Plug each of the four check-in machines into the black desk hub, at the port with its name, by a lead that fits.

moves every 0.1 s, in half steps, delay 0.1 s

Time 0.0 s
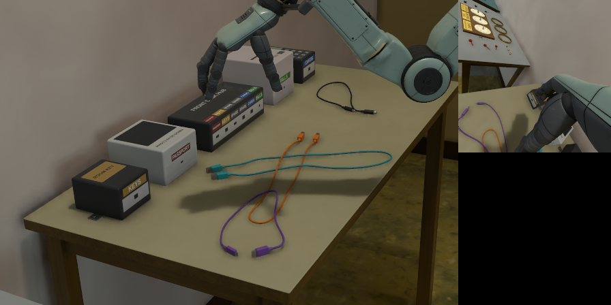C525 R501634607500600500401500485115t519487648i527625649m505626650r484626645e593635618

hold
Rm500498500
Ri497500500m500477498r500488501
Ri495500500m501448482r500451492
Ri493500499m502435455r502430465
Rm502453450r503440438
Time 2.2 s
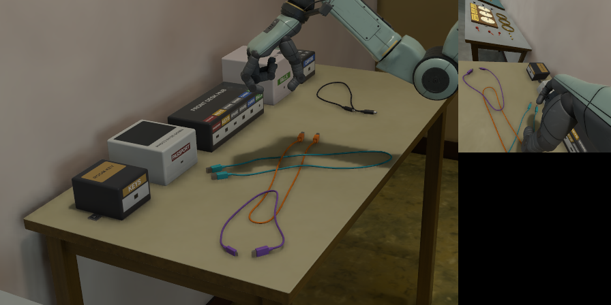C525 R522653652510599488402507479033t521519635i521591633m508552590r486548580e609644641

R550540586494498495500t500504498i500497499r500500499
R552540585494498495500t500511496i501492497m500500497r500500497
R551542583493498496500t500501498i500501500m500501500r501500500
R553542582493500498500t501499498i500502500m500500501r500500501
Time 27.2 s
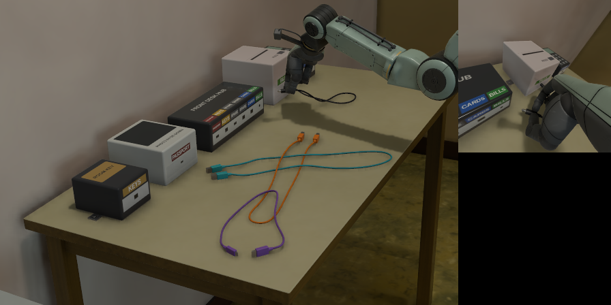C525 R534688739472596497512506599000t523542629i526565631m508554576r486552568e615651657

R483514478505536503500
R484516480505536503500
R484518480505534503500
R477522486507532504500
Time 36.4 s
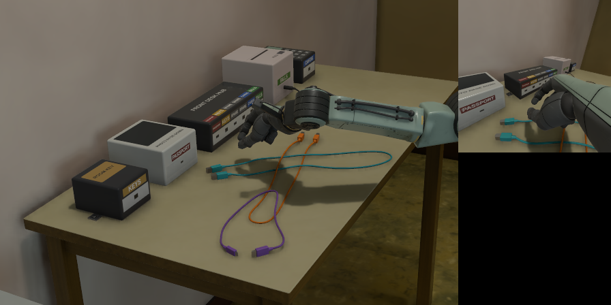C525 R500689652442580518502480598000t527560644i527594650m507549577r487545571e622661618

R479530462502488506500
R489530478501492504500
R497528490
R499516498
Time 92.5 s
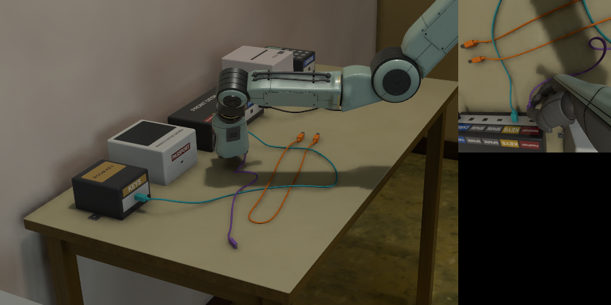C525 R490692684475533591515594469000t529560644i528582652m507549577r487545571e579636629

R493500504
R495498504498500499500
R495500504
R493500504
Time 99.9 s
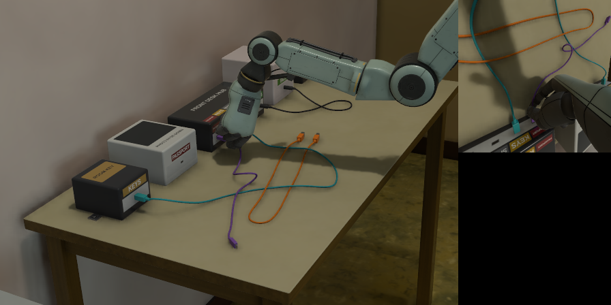C525 R493693686460564566484566426000t530561643i527579651m507549577r487545571e596646640

R495496504491498505500
R493494506486500508500
R490494509490500507500
R487496512497500503500
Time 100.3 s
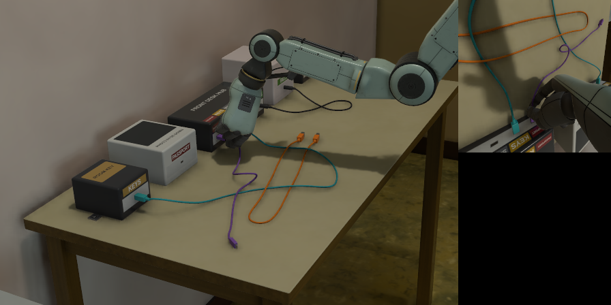C525 R493692687457567561482560422000t530561643i528579651m507549577r487545571e596646642

R485498513
R483496513
Rt496500500
R486496510t492498500
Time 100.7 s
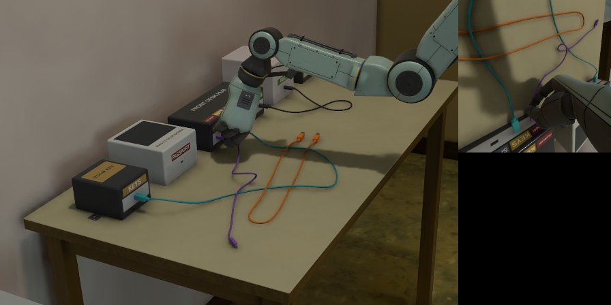C525 R492692687457568560483559421000t532563643i528580651m507549577r487545571e595645643

Rt489497500
Rt487497500
Rt487498501
R488496508t489500500
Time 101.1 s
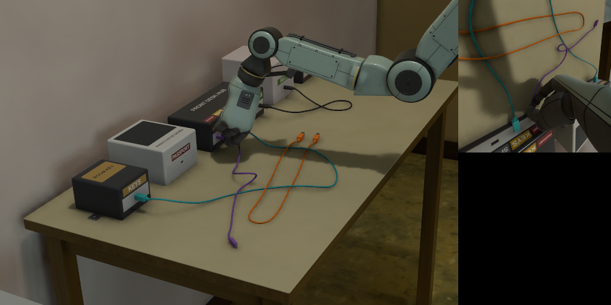C525 R492692688457568560483559421000t530560642i528578651m507549577r487545571e595645643

R492496507
R495496504
R495496504
hold
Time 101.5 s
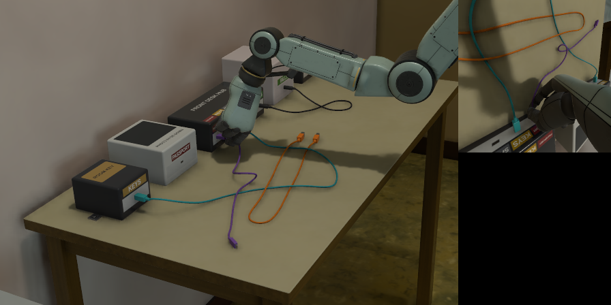C525 R493692687457567560483559421000t528559643i527577651m507549577r487545571e596646643

hold
Rt499501501i500510500
Rt498501503i499509500
Rt498504502i499508499
Rt495501502i499511500
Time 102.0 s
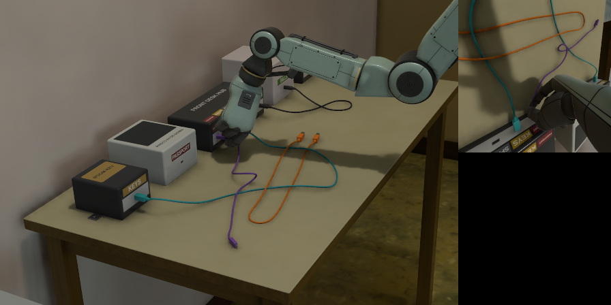C525 R492691688457567560482559422000t530561643i527584651m507549577r487545571e596646643

Rt494496501i501508500
Rt495490502i501505501
Rt496489502
Rt497490502
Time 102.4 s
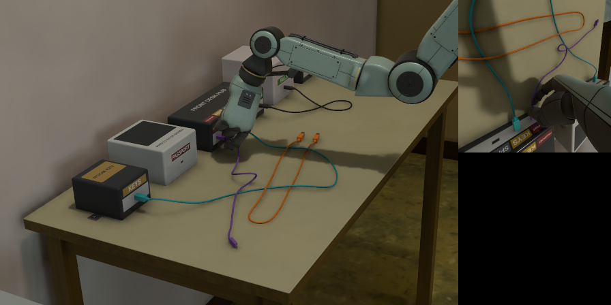C525 R492691688457567560482559421000t530562644i527593651m507549577r487545571e596646643

Rt500493501i500499500
Rt497497500
Rt492499500
Rt490501499i500501499
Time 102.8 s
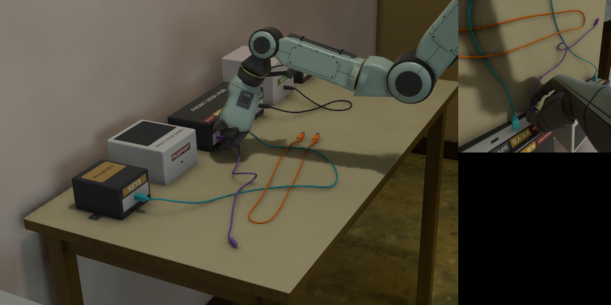C525 R492691688457567561482559422000t527552646i527593651m507549577r487545571e595646643

hold
R503496497
R505490494
R509486489
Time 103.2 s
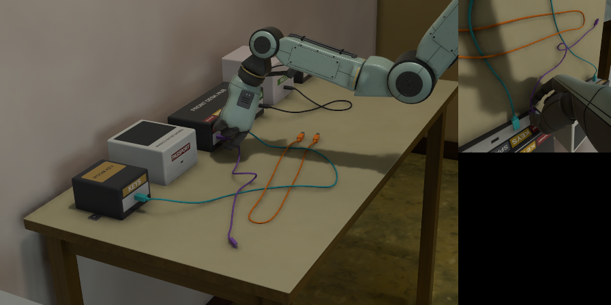C525 R492691688457567561482559422000t517553645i527594650m507549577r487545571e596646643

R513480482
R512470469494504500500
R509462458487508500500
R503476447479514498500
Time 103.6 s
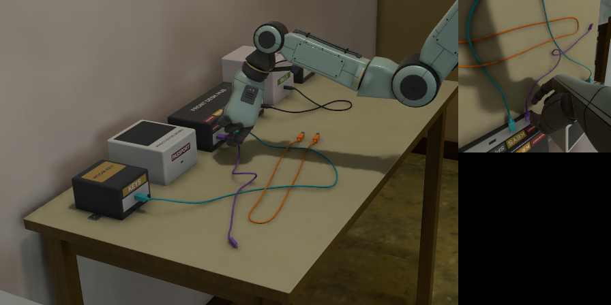C525 R494686683457568560481558421000t517553645i527594650m507549577r487545571e597647641

R499496440472518496500
R495506439469520494500
R493512442467522495500
R493512442467522495500
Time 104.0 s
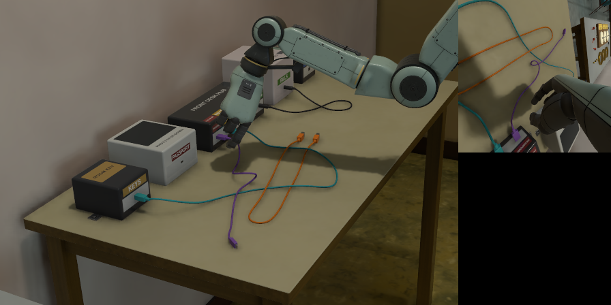C525 R495684670466579550471542414000t517553645i527594650m507549577r487545571e596647640

R495510441469520494500
R495508439470520496500
R496508437470522496500
R498504436470522496500
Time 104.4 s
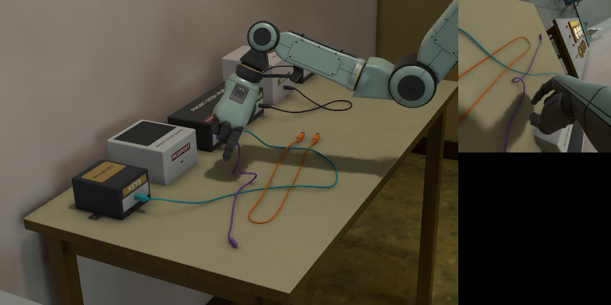C525 R494687656476591535458523412000t517553645i527594650m507549577r487545571e595646638

R498502436470522496500
R498502436469520494500
R498502436469520494500
R501506437469520494500
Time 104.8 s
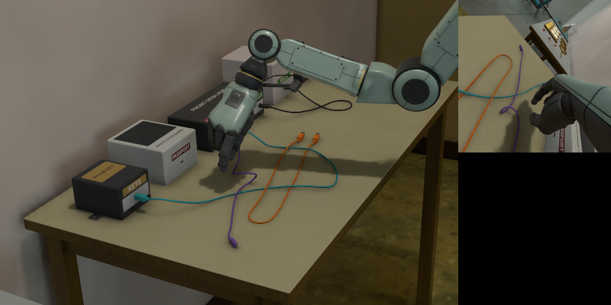C525 R493688641484597516444505417000t517553645i527594650m507549577r487545571e596647636

R501508437467520495500
R501510437469520492500
R501512439469520492500
R501512439469520492500
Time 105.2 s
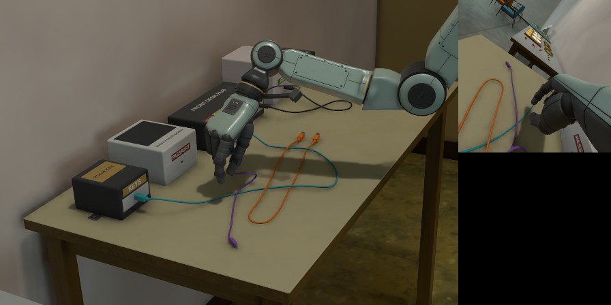C525 R493690626490599495431489428000t517553645i527594650m507549577r487545571e598649633

R501508437469520492500
R501504437469520492500
R501504437471520492500
R500500435471520492500
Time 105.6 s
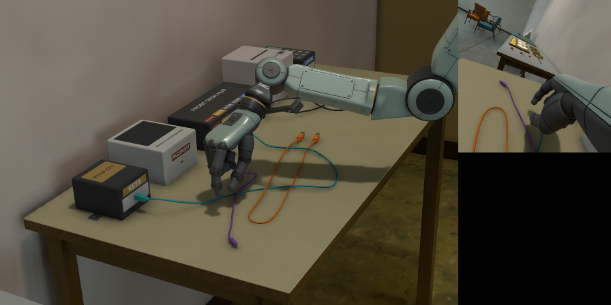C525 R493692611494596472420478444000t517553645i527594650m507549577r487545571e602651630

R502496435471520492500
R504496434470520490500
R502496437468520491500
R504506441471520492500
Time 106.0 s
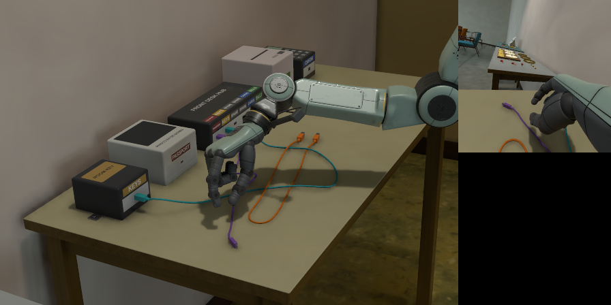C525 R493691595495588452411474463000t517553645i527594650m507549577r487545571e606654627

R503516447475518493500
R505526465482510495500
R504528484491504496500
R501518498
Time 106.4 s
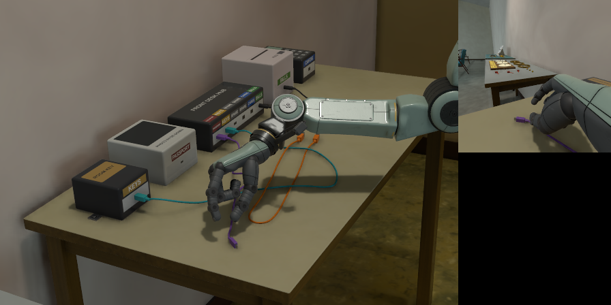C525 R494694583493577437406474479000t517553645i527594650m507549577r487545571e611655624

R500504500
hold
hold
R508514483501502502500
